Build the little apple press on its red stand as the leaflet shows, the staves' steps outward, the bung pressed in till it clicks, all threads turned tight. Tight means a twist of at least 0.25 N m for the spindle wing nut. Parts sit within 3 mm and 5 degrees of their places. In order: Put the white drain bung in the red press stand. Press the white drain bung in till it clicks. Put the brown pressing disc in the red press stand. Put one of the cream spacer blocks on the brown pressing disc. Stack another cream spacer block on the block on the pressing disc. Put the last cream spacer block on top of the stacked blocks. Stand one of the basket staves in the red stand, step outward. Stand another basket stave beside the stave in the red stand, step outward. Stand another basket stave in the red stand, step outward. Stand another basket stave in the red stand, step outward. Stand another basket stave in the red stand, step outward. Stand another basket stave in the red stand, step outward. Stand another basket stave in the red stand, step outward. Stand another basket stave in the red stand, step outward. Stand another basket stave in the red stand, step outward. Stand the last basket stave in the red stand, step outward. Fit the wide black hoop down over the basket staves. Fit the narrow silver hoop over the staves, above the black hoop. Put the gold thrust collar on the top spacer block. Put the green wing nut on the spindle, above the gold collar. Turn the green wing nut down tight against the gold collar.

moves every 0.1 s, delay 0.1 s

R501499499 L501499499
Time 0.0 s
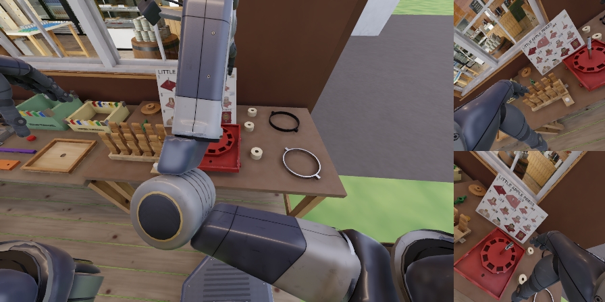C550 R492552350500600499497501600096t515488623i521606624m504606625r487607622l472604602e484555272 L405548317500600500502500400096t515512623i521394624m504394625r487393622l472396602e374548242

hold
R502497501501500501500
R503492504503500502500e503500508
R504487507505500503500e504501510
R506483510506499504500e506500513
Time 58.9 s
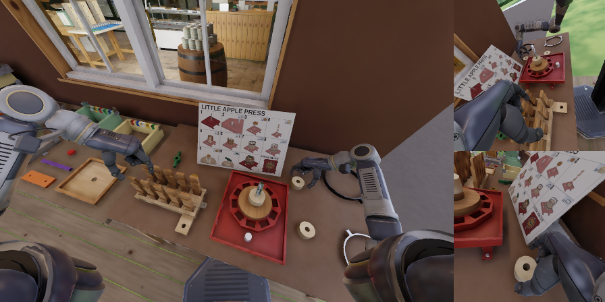C550 R582648336472593474432500573048t515503624i515589625m506543574r490540566l479539560e601616258 L436593308507597476404500472042t515492624i515414626m506457574r490460566l478461560e377582257

R500513499t500505500i500495500
R501514499t500505500i500495500
R500512499t500505500i500495500
R500508499t500504500i500495500
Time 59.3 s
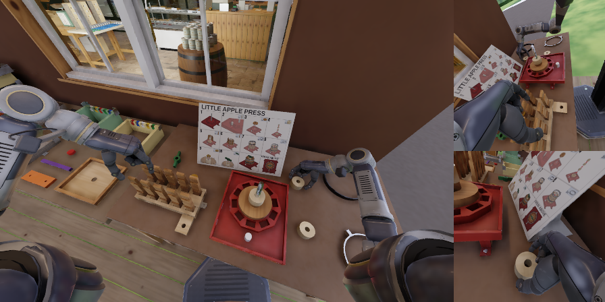C550 R582654336472592474432500573038t515510624i515582625m506543574r490540566l479539560e600618258 L436593308507597476404500471042t515492624i515414626m506457574r490460566l478461560e377582257

R500504499t500504500i500495500
Rt500503500i500495500
Rt500504500i500495500
Rt500504500i500495500
Rt500503500
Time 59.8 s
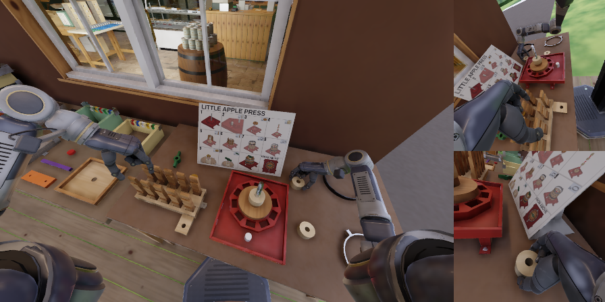C550 R582655336472593474432500573031t515514624i515577626m506543574r490540566l479539560e599618258 L436593308507597476404500472042t515492624i515414626m506457574r490460566l478461560e377582257

Rt501511499i502489498m500500498r500500498l500501498
R500500499t501519497i502482496m500500497r500500497l500500497
Rt501521497i502481496m500500497r500500497
Rt502522496i502480496m500500497r500500497l501500497
Rm500500497r500500497
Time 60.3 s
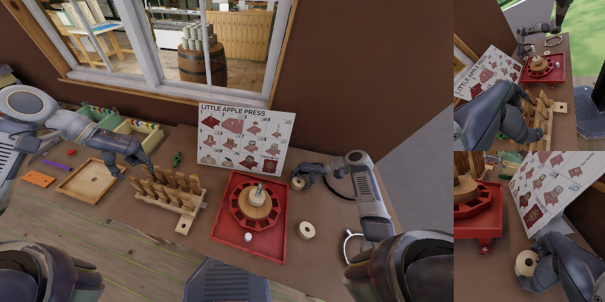C550 R582656336472593474432500573029t515515624i515575625m506543571r490540563l479539557e599618258 L436593308507597476404500472042t515492624i515414626m506457574r490460566l478461560e377582257

R500499499m500500497r500500497l501501498
R500496499t501521496m500500497r500500497l500500498
R500491499
R498483498i503479495m500500497r500501497l500500498
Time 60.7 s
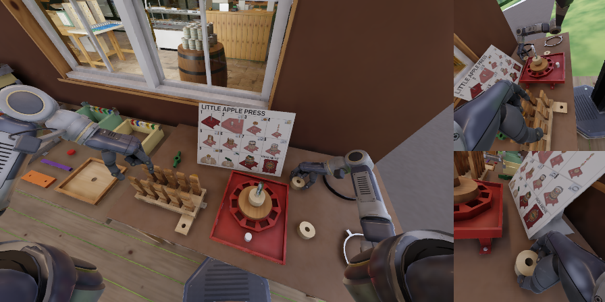C550 R582654336472593474432500573029t515516624i515575625m506543567r490540559l479540554e600618258 L436593308507597476404500472042t515492624i515414626m506457574r490460566l478461560e377582256

R494476496
R489468493e505496497
R485461491i502479495m500501498r499501499l500501499e506496497
R480458488e504497499
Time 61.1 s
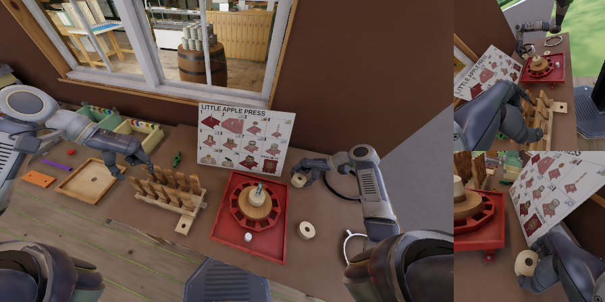C550 R578643334472593475432500573029t515516624i516575625m506543565r490541557l479540552e601617257 L436593308507597476404500472042t515492624i515414626m506457574r490460566l478461560e377582256

R476456486500500500500e504496501
R474455486m500501499r500502499l500501499e505495503
R473456485e506493506
R473457484
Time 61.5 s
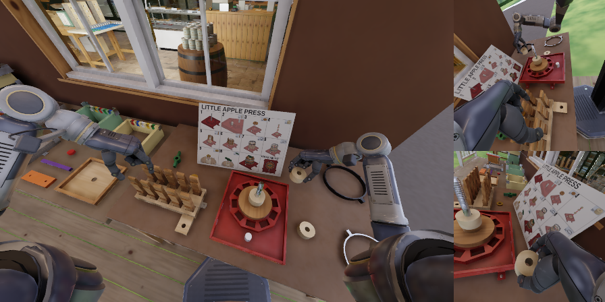C550 R567623328473593475432500573030t515515624i515575625m506545563r490543556l478541551e604614258 L436593308507597476404500472042t515492624i515414626m506457574r490460566l478461560e377581257

R472457484
R470459483e513483512
R469462482e517477511
R466466480e513479514
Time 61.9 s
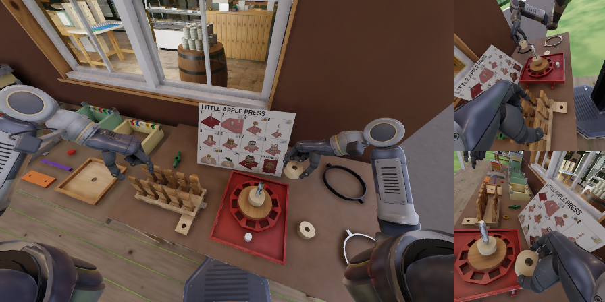C550 R554604321473593475432500573030t515515624i515575625m506545562r490543556l478542551e609607263 L436593308507597476404500472042t515492624i515414626m506457574r490460566l478461560e377582257

R464468479
R463472479
R464477480
R468486482
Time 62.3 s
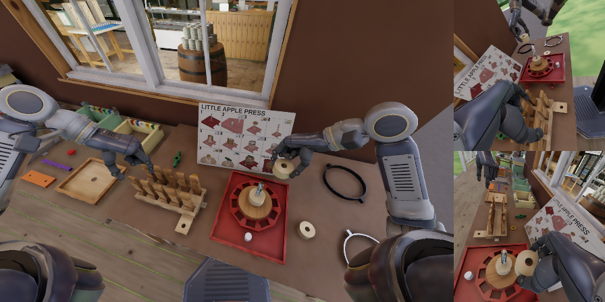C550 R538591312473593475432500573030t515516624i515575625m506545562r490543556l478542551e611599273 L436592308507597476404500472042t515492624i515414626m506457574r490460566l478461560e377581257

R474496485
R482504489
R489509493e497505498
R495511496
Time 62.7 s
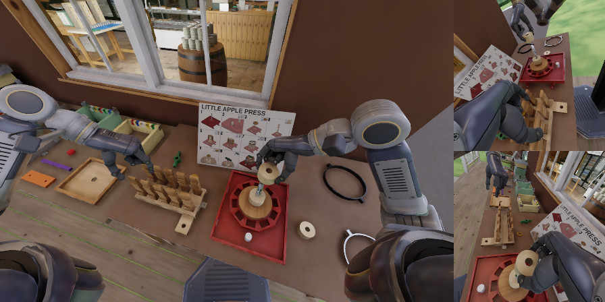C550 R528590307473593475432500573030t515516624i515575625m506545562r490543556l478542551e609599276 L436593308507597476404500472042t515492624i515414626m506457574r490460566l478461560e377581257

R499510498
R501506499
R501502499
hold
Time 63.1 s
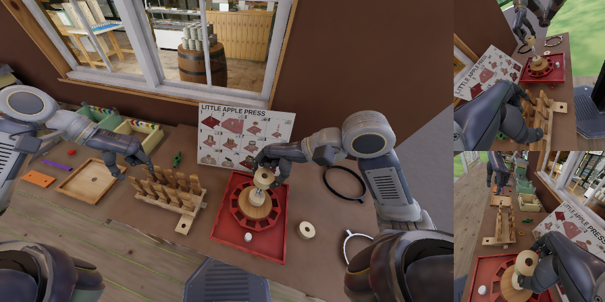C550 R527594306472593475432499573030t515516624i515575625m506545562r490543556l478542551e609602274 L436593308507597476404500472042t515492624i515414626m506457574r490460566l478461560e377582257

hold
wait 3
R502500499
hold
hold
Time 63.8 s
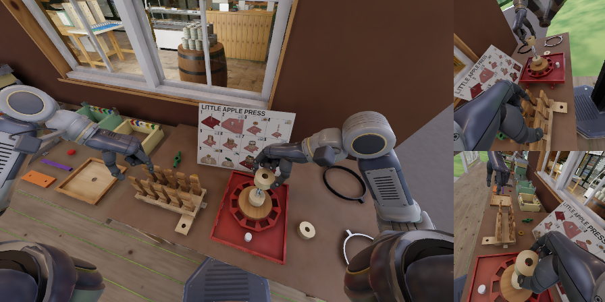C550 R527594306472593475432500573030t515516624i515575625m506545562r490543556l478542551e609602273 L436593308507597476404500471042t515492624i515414626m506457574r490460566l478461560e377582257

hold
R500501499
R499504499500500499500
R499507500
R499509500
